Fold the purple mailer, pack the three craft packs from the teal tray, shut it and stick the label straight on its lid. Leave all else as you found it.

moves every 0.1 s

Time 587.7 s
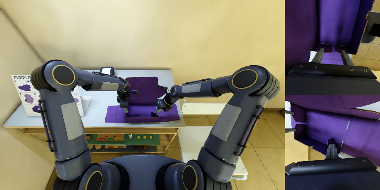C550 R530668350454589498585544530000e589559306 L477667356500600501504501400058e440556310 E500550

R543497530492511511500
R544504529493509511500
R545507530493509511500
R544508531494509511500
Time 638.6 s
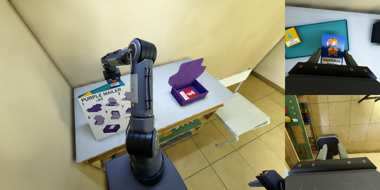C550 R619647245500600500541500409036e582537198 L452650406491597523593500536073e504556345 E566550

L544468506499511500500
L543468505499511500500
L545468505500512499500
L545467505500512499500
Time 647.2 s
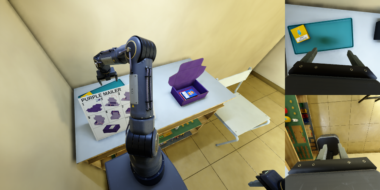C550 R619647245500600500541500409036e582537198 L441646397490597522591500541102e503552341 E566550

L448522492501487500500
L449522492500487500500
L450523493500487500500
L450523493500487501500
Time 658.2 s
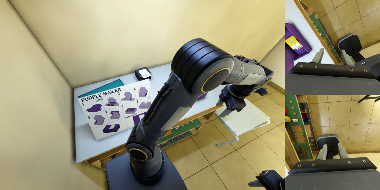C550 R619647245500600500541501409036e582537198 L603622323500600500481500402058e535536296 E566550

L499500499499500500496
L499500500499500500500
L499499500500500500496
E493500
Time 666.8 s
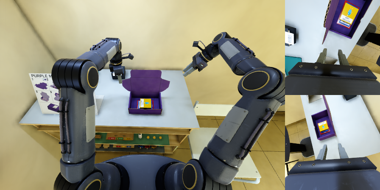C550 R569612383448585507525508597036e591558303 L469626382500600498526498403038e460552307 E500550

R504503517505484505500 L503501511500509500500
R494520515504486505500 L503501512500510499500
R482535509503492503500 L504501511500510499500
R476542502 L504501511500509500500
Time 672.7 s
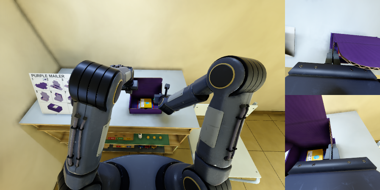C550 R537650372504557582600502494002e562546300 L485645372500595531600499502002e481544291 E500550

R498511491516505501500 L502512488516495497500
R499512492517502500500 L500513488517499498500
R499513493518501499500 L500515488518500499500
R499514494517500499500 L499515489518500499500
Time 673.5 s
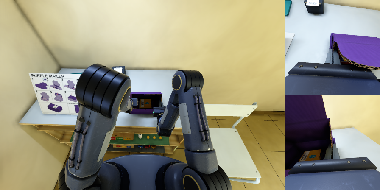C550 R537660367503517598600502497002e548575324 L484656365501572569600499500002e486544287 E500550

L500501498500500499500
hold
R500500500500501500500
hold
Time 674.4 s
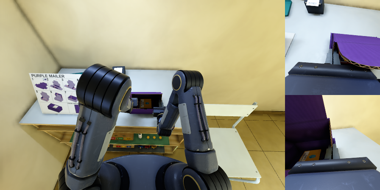C550 R537660367503517599600502497002e548575325 L484656365501572569600499500005e486544287 E500550

hold
hold
L500497497
L500486486
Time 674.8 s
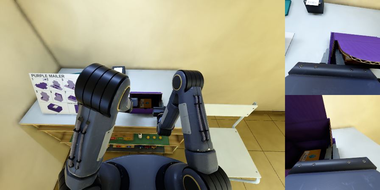C550 R537660367503517598600502496002e548574324 L484656365501572569600499499020e485544287 E500550

L499474477500501501530
L497473481498506504500
L493481492495511508500
L491487501494514510500
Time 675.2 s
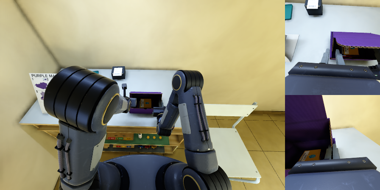C550 R537660367503517598600502496002e548575325 L483646358503575566600504491027e480537276 E500550

L491489504493515510500
L492490504493515510500
L492489503494515511500
R500499499 L492489503494514511500
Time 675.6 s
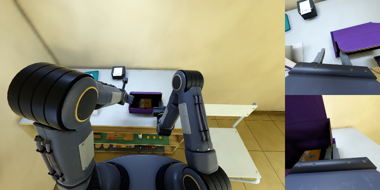C550 R537660367503517598600502496002e548574325 L479642360505581558593517468050e472535275 E500550

L491489503494514510500
L491490503494514510500
L491489503494515510500
L492489504494515510500
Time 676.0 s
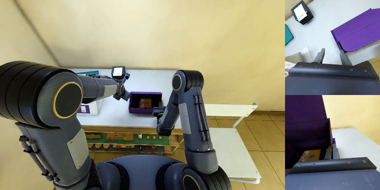C550 R537660367503517598600502496002e548574325 L476638361504586550583526450050e465534276 E500550

L492489504494514510530
L496490505494515509500
L501491505494516507500
L504491506494517506500
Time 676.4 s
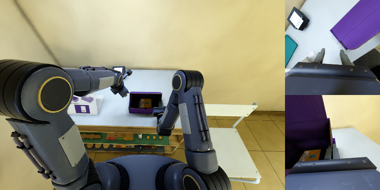C550 R537660367503517598600502496002e548574325 L474634364502591541563530429050e459534278 E500550

L506492506494516505500
L507492507494517505500e500504512
L507492507495517506500e502505512
L507491506495517506500e500505513
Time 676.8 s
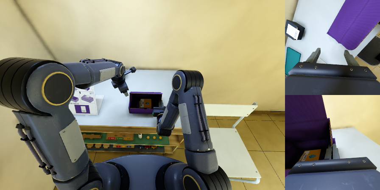C550 R537660367503517598600502496002e548574324 L477631367504595532541528413080e458536282 E500550

L506492506494516505500e500506514
L506492507494517505500
L506492507494517505500
L506492506495516505500
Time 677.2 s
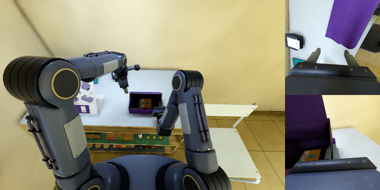C550 R537660367503517598600502496002e548575325 L479628370503597524519523404080e458538288 E500550

L510492506495516505500
L526495503496511504500
L543499499497506502500
L553501497498502501500
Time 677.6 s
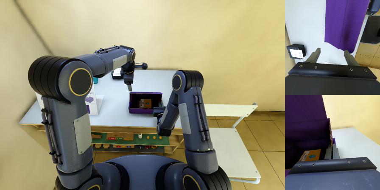C550 R537660367503517598600502496002e548575324 L490626372501599516498516401080e464542293 E500550

L552502495498500500500
L542508490
L529514485499500500500
L515520483
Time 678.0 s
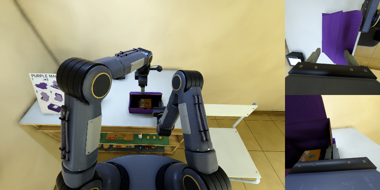C550 R537660367503517598600502496002e548575325 L506628370500599514498514401080e473545295 E500550

L508526484
L503531487e508503501
L501531490500500499473
L501528496498500499500
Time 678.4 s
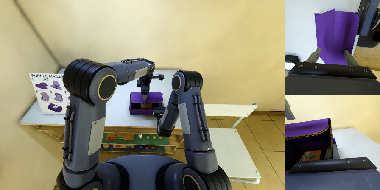C550 R537660367503516599600503496002e548576325 L509638365500599513498513401080e476545295 E500550

L500526501
R499499500 L499519506506499500500
L499511509515499499460
L500504510520500499500
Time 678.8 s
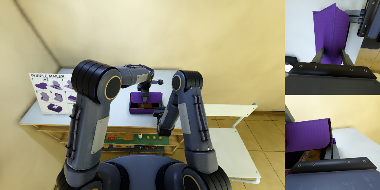C550 R537661367503517599600502496002e548575325 L509647366500599517498517401057e478547296 E500550

L500504507518500499500
L500503504511500500497
L499502502504500500500
L499502501
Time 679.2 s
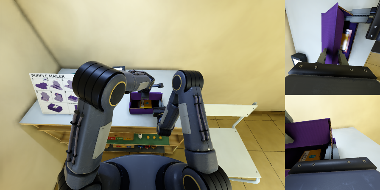C550 R537661367504518598600502496002e548575325 L509648369500593537499537407036e482545291 E500550

hold
hold
R499498499501500499512
hold
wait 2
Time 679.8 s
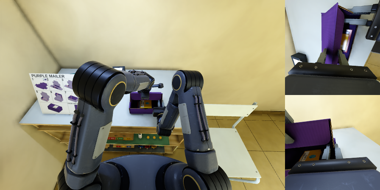C550 R537660367504517598600502496014e548575325 L509648369500593537499537407036e482545292 E500550

R499499499
R499499499500500500500
R500498492
R502496481500499500500
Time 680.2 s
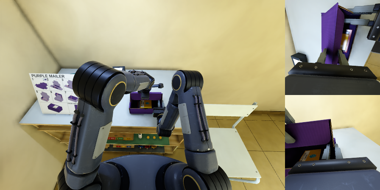C550 R537660366504517598600502496014e548575325 L509648369500593537499537407036e482545291 E500550

R508493475497499502500
R517489476493499504500
R524487482489498506500 L500505499504500500500
R529486488487498507500 L501511496511500500500
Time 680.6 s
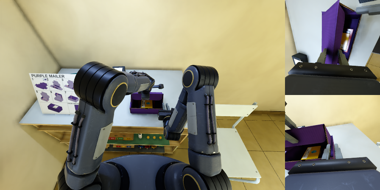C550 R543656357500526596600507498014e555566320 L510648369501592539499539408036e483545291 E500550

R530486490485498508500 L502515492514499500500
R529487491485498508500 L502516489513499500500
R523489492488498506500 L500517488510500500500
R511494495494499503500 L499518488505500500500
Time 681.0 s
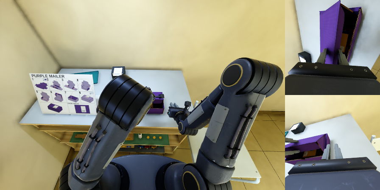C550 R555651354493545589598517499014e573548301 L511656365501583556499556417037e497548283 E500550

L498516490500500500500
L498510494494500500500
L498504496490500500500
L498501498489500500500
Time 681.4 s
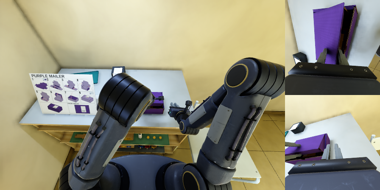C550 R556651354493546588598518499014e574547299 L511659363500587549499549413037e496549285 E500550

L498501498491500500540
L498500498495500500540
L498500499498500500540
L498501499499500500540
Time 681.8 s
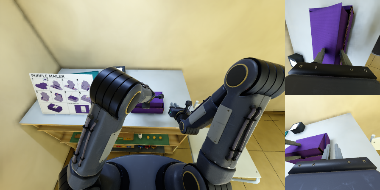C550 R556651354493546588598518499014e574547299 L510659363500590544499544410057e491548289 E500550

L499500500500500499535
L499499499
hold
hold
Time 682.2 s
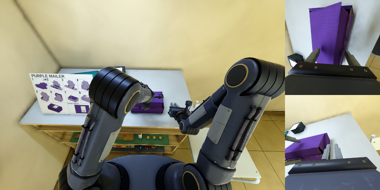C550 R556651354493546588598518499014e574547299 L510659363501590543499544410085e490548289 E500550

L500502497499500500500
R499500499 L499506492
L499510489498500500500
L499511488
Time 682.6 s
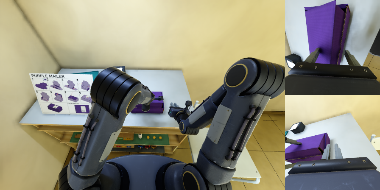C550 R556651354493546588598518499014e574547299 L510662360501591542499542409085e491548289 E500550

L499512489498500500500
L499513489497500500500
L499515492497500500500
L499516496496500500500
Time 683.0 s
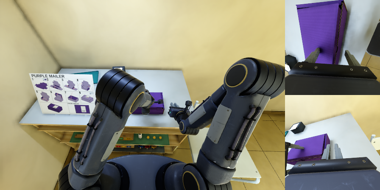C550 R556651354493546588598518499014e574547299 L510668357501592539499539408085e493550290 E500550

L499513497
hold
hold
L499500499
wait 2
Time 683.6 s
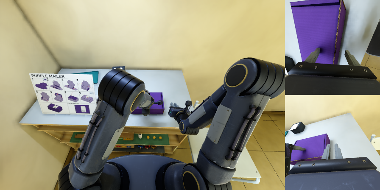C550 R556651354493546588598518499014e574547299 L510670356501593537499537407085e493552293 E500550

R496498504498494497497 L499478497
R493497509495487493500 L497457498500500501460
R492497510494484491500 L489452507504500500460
R492497510494484492500 L479462519508499500460
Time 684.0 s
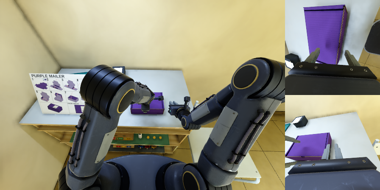C550 R554650356486550585599512510014e576544294 L510659356501592538499538408085e486544287 E500550

R492498511494484492500 L471476530512499500460
R493497510494484491500 L465487537514499500463
R493497510494483491500 L462492540515499501500
R492497510494484492500 L462493540515499501500
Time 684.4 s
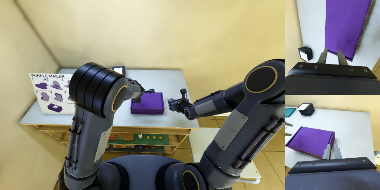C550 R550650362472561574594500535011e579542289 L495650372500583555500555417032e484543287 E500550

R493498510494484492500 L462493541516499500500
R494498508494485492500 L464494538516499500500
R496498506495488494500 L472495529512499500500
R497499504497492496500 L482497519508500500500
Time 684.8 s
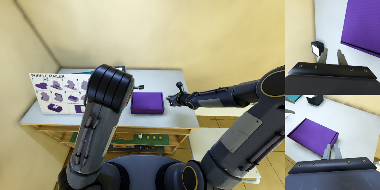C550 R548649366465571562584494554011e588545287 L481647387498570571501571430032e487548293 E500550

R496501501498494497500 L487499514507500500500
R496499502498494497500 L487499514507499500500
R498498504498494496500 L488499514506499500500e503510511
R499496505498493496500 L484500519507499500500e501513515
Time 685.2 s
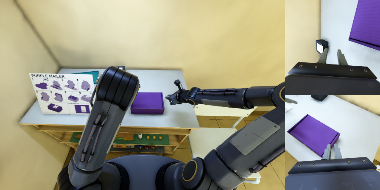C550 R548649367464574556578492561011e603554286 L475647394498564577501577436032e489552297 E500550

R494496507497489495500 L476504529511499500500e506525524
R493497509495485493500 L469508538514499501500e509537532
R493497509494483492500 L468511542515499501500e508545536
R494497508494484492500 L470512541516500500500
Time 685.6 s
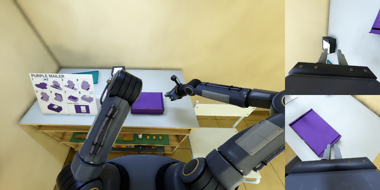C550 R546648371461581544564490576011e614567290 L464650409496549587501587451032e492566309 E500550

R494497508494484492500 L470514540516500500500
R494497509494484491500 L470515540516499500500
R494497510495484491500 L470515541516498500500
R494497509495484492500 L475512534513499500500
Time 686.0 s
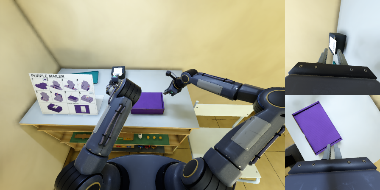C550 R544647375464589527543490590011e612574299 L452657427495528596501596472032e489588322 E500550

R495497509494484492500e486516526 L486507518508500500500
R496496509494484491500e483514526
R497496509495484491500
R496496509495484491500
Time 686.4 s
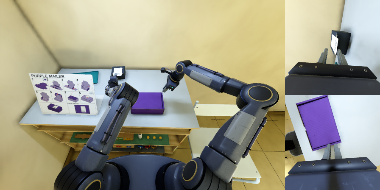C550 R542646379470595512519494598011e605580309 L449659431495521598501598479032e487595325 E500550

R496497510494484491500
R497497508495487493500
R498498503497493496500
hold
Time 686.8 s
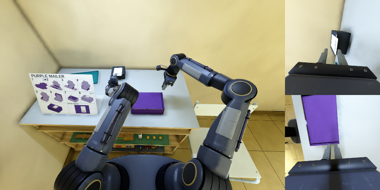C550 R541645383478598500502500600011e597582316 L449659431495521598501598479032e487595325 E500550

R500499499 L499498499
hold
hold
L499509507506500500497
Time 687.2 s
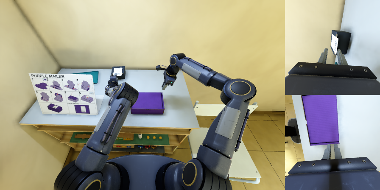C550 R541645383479598500501500600011e596582317 L449659431495521598501598479032e487595325 E500550

L499518515511500500497
L498519518511500500500
L498513519509500501500
L499506518
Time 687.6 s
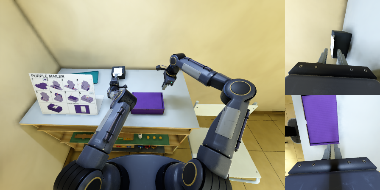C550 R541645383479598500501500600011e596582317 L448665439495507600500600493032e483611329 E500550

L499502515
L499499509
hold
hold
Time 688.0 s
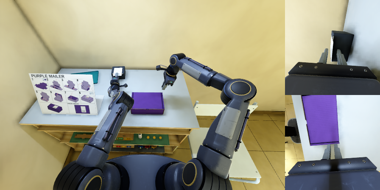C550 R541645383479598500501500600011e597582317 L448666444495506600500600494029e480615330 E500550

L500499499500500499471
hold
hold
hold
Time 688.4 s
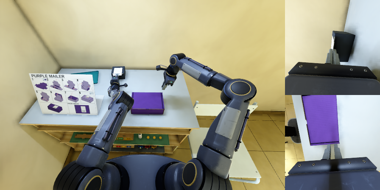C550 R541645383479598500501500600011e596582317 L448665444495506600501600495000e480615330 E500550

hold
hold
hold
L499491496501500500500
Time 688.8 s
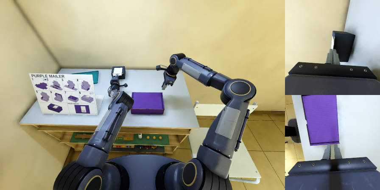C550 R541645383479598500501500600011e596582317 L448665444495505600500600495000e480615330 E500550

L500479492502500500500
L502467483500500500500
L506465476495500500500
L515473469494500500500
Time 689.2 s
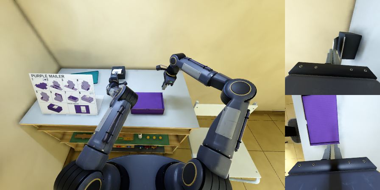C550 R541645383479598500501500600011e597582317 L450653436495508600500600492000e486603327 E500550

L526484463496500500500
L533494461497500500500e536483477
L537498460498501500500
L537499461
